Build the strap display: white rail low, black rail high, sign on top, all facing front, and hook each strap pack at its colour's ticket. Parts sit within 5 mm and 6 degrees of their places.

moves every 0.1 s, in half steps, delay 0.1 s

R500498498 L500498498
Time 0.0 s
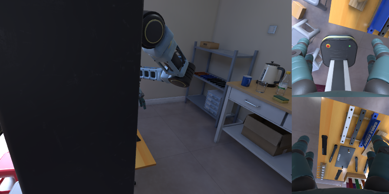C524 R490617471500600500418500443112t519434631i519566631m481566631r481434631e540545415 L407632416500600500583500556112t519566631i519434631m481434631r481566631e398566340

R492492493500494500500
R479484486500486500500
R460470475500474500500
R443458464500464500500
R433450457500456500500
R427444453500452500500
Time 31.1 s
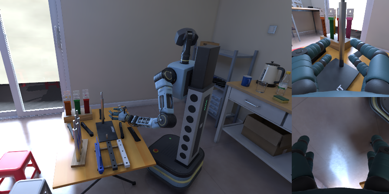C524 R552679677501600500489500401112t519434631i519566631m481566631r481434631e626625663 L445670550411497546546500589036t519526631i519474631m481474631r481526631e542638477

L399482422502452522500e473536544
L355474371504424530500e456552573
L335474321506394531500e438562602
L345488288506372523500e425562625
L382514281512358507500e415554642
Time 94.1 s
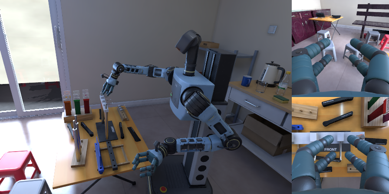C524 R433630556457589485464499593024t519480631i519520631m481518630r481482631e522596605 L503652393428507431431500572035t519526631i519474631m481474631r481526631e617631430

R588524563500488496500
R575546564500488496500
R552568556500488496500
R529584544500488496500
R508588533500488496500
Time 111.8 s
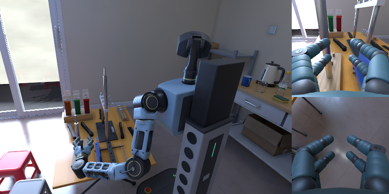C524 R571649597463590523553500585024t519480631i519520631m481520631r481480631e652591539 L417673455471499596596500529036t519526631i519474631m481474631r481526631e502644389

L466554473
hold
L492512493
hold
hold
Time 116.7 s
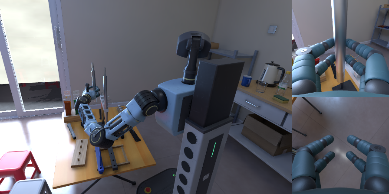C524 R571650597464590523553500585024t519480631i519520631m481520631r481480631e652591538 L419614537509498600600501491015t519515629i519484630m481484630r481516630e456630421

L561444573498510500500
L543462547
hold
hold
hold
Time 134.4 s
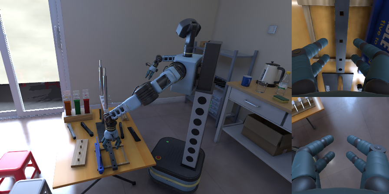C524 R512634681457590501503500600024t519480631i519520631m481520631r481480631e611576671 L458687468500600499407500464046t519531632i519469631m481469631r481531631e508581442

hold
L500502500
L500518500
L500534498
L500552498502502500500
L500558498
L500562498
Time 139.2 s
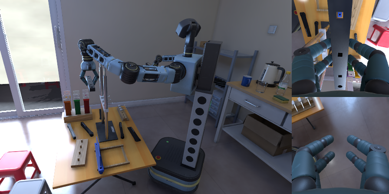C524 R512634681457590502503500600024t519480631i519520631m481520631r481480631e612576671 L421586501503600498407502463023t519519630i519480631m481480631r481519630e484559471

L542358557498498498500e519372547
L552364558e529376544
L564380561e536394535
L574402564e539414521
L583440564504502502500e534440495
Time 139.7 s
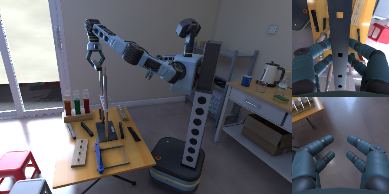C524 R512634681457590501503500600024t519480631i519520631m481520631r481480631e612576671 L431562513504600497408502462023t519519630i519480631m481480631r481519630e489537478

L588478563506504504500e530468470
L582514554508506505500e523494454
L573534546508506505500
L552532530
Lt500480492i500533482r500468484
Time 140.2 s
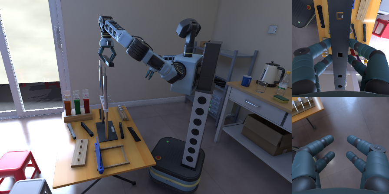C524 R512634681457590501503500600024t519480631i519520631m481520631r481480631e612576671 L445562523500600499407500464023t519519630i519480631m481480631r481519630e494534471

L516510507
hold
hold
hold
L487502511
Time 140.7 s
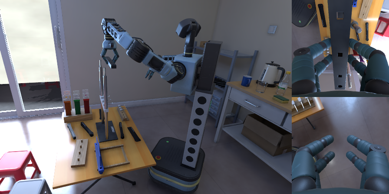C524 R512634681457590501503500600024t519480631i519520631m481520631r481480631e612576671 L446563524500600500406500465023t519519630i519480630m481480631r481519630e494535470

L472504526
L457506539
L451506544
L450506546
L451508544502502502500
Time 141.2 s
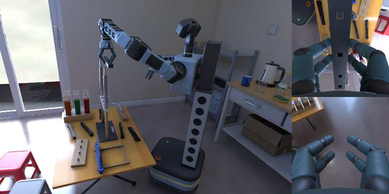C524 R512634681457590501503500600024t519480631i519520631m481520631r481480631e612576671 L439564531501600500406501465023t519519630i519480630m481480631r481519630e490534479

L451508544e482498575
L453508541
L466504532
hold
L494504506
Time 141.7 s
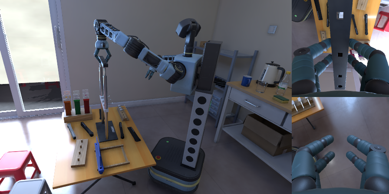C524 R512634681457590501503500600024t519480631i519520631m481520631r481480631e612575671 L431566538501600501406501466023t519519630i519480630m481480631r481519630e487534491

L500506500
L500514498
L500520498
L502518498
hold
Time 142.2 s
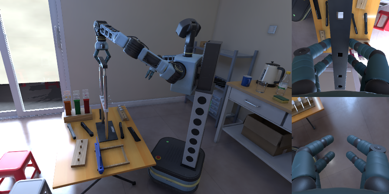C524 R512634681457590501503500600024t519480631i519520631m481520631r481480631e612575671 L431568538500600501406501466023t519519630i519480630m481480631r481519630e487535490

hold
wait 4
L500498496
hold
L502500496
L502500496
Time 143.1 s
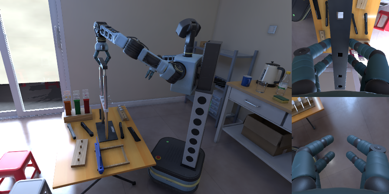C524 R512634681457590501503500600024t519480631i519520631m481520631r481480631e612575671 L431569538500600501406501466023t519519630i519480630m481480631r481519630e487536490

hold
hold
hold
L502514498
L502530498
L502546498
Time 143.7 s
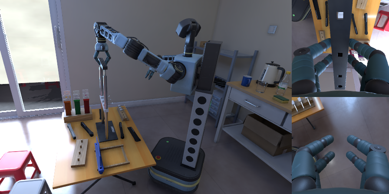C524 R512634681457590501503500600024t519480631i519520631m481520631r481480631e612575671 L431571538500600501406500466023t519519630i519480630m481480631r481519630e486536489

L502552498
L502552498
L502548498
L502534498
hold
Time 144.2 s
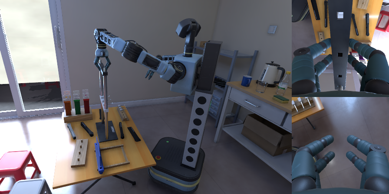C524 R512634681457590501503500600024t519480631i519520631m481520631r481480631e612575671 L431580538500600501406500466023t519519630i519480630m481480631r481519630e485540485

hold
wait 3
Lt500490497i500518493m500518493r500483494
Lt500500501i500500501m500499500r500499500
Lt500502500i500498500m500498500r500502500
Lt500504500i500496500m500496500r500504500
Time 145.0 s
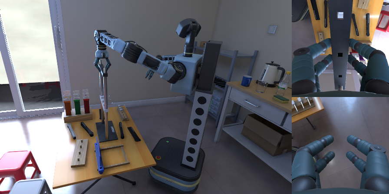C524 R512634681457590501503500600024t519480631i519520631m481520631r481480631e612575671 L431581538500600501406501466025t519520630i519479631m481479631r481520631e485540485

Lt500509500i500492500m500491500r500509500
Lt500510500i500491500m500491500r500510500
Lt500507500i500494500m500494500r500507500
hold
hold
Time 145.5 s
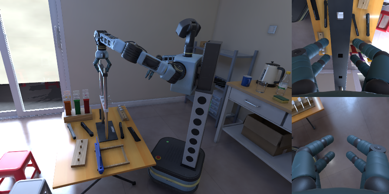C524 R512634681457590501503500600024t519480631i519520631m481520631r481480631e612575671 L431581538500600501406501466045t519531631i519469631m481469631r481531631e485540485

hold
L502490498e503490508
L502470498
L504450496500498500500
L508434497
L524436496500492500500
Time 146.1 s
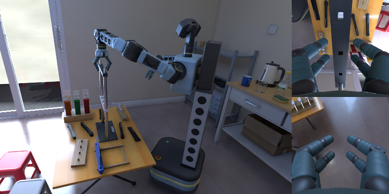C524 R512634681457590501503500600024t519480631i519520631m481520631r481480631e612576671 L431578538500600501406501466046t519531631i519469631m481469631r481531631e486539486

L549446494498484500500
L577468490496474500500e523476458
L605490484494464498500e529482436
L622514477492456495500e530490424
L628536471493452491500e528504420
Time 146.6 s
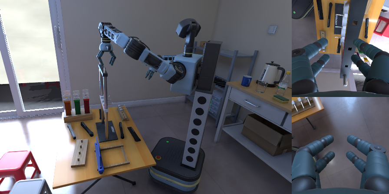C524 R512634681457590501503500600024t519480631i519520631m481520631r481480631e612576671 L442569537500600499412499453046t519531631i519469631m481469631r481531631e491534478

L625556463491452489500e526516422
L616576456491452487500e522528423
L604588448489452485500e519536427
L593596441489452483500e517544431
L583596434489454481500e519550433
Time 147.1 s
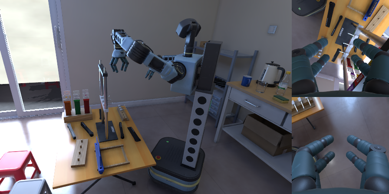C524 R512634681457590501503500600024t519480631i519520631m481520631r481480631e612575671 L464581529506600494431500428046t519531631i519469631m481469631r481531631e495538463

L575594429488454479500
L572590423488454479500
L568588415488454479500
L562580414490458479500
L554570420491464481500
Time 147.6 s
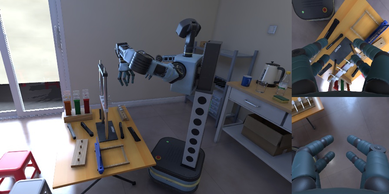C524 R512634681457590501503500600024t519480631i519520631m481520631r481480631e612576671 L478598515520598491456501410046t519531631i519469631m481469631r481531631e500551449

L539552439493474485500
L525532462
L513514481496492496500
hold
hold
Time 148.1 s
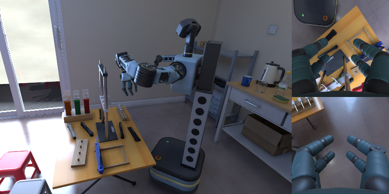C524 R512634681457590501503500600024t519480631i519520631m481520631r481480631e611576671 L484606506529595491469500405046t519531631i519469631m481469631r481531631e505559444

L502500498
hold
B500500503
B500500513
B500501529
B500501544
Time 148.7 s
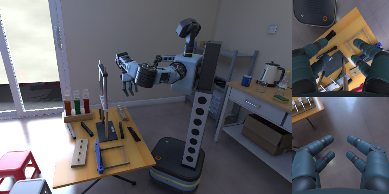C524 R510634680457590501501500600024t519480631i519520631m481520631r481480631e610576672 L485606504529595491470500404046t519531631i519469631m481469631r481531631e506559442

B500501556
B500501566
B500501573
B500502576
B500502576
